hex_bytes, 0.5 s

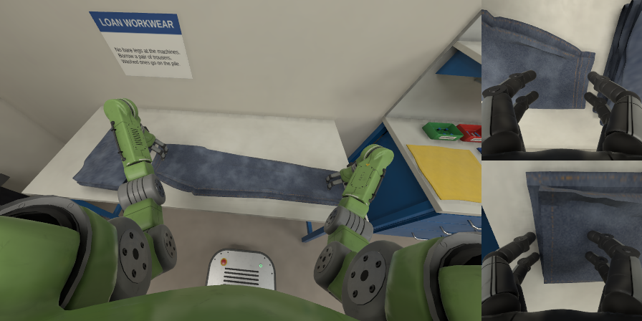R 487 732 349, -5 100 1, -99 -6 9, 76, tips 19 -46 147, 18 46 147, -18 47 146, -18 -46 147. L -408 609 451, 0 100 0, -100 0 9, 76, tips 19 46 147, 18 -46 146, -18 -46 146, -18 46 146. Base. Camera 759, 0 82 57, 100 0 0

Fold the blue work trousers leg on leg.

80280486480080080064180080080080080080080080080080080080080080080080080080064E800800800800800800800800800800800800800800800
